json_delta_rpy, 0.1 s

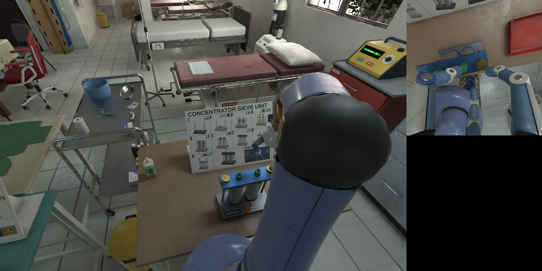R 374 -187 249, -1 1 -100, -68 -73 0, 49, tips 0 -34 145, 27 16 145, -27 16 145. Base. Camera 20 132 761, 71 -16 -69, -23 -97 0

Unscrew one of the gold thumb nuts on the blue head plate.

{"arm": {"position": {"x": -1.0, "y": -5.6, "z": -2.1}, "rotation": {"roll": -0.1, "pitch": 0.1, "yaw": -6.7}, "grip": 0.35, "thumb": {"thumb_x": 0.0, "thumb_y": 3.8, "thumb_z": -0.2}, "index": {"index_x": -3.9, "index_y": -2.2, "index_z": 0.1}, "middle": {"middle_x": 3.9, "middle_y": -2.2, "middle_z": 0.1}}}
